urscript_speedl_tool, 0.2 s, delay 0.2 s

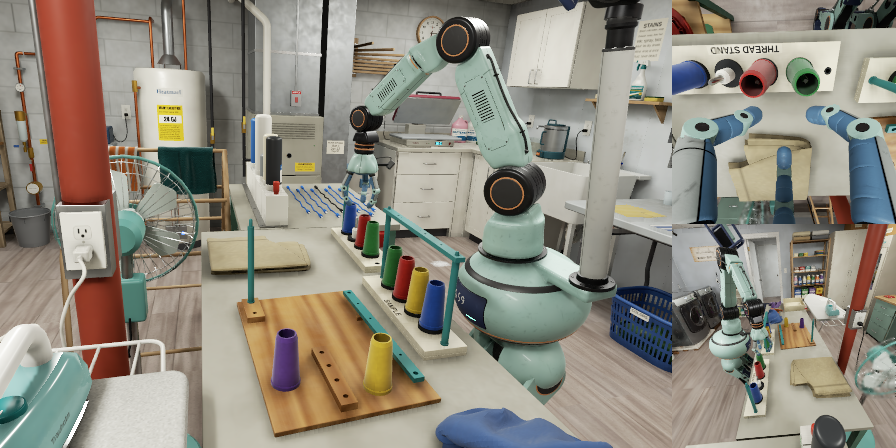R 94 332 1336, 0 100 0, -26 0 -96, 53, tips 0 -34 147, 30 17 147, -30 18 147. Base. Camera 525, 2 29 96, 100 -5 0

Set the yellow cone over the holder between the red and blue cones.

speedl(in_tool([-0.001, 0.240, 0.006, -0.01, -0.01, -0.04]), a=5)
rq_move(158)
set_thumb([0.000, 0.000, 0.000])
set_index([0.000, 0.000, 0.000])
set_middle([0.000, 0.000, 0.000])
set_base([0.000, 0.000, 0.00])
